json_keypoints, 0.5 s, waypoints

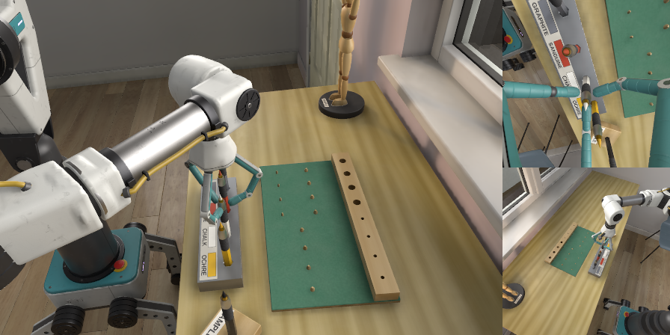R 464 -303 836, 0 0 -100, 64 -77 0, 23, tips 0 -18 167, 15 9 167, -15 9 167. Base. Camera 499 -843 1411, 4 76 -65, 99 -12 -8
{"arm": {"points": [463.9, -302.6, 956.4, 449.8, -286.5, 836.4, 477.4, -319.6, 836.4], "thumb": [0.0, -18.0, 167.0], "index": [15.4, 9.2, 166.7], "middle": [-15.4, 9.1, 166.7]}, "base": [0.0, 0.0, 0.000]}

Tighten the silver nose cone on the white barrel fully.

{"arm": {"points": [463.5, -302.4, 954.7, 452.8, -290.0, 834.6, 474.0, -315.5, 834.7], "thumb": [0.0, -11.6, 167.7], "index": [10.8, 6.2, 167.7], "middle": [-10.8, 6.1, 167.7]}, "base": [0.1, 0.0, 0.000]}
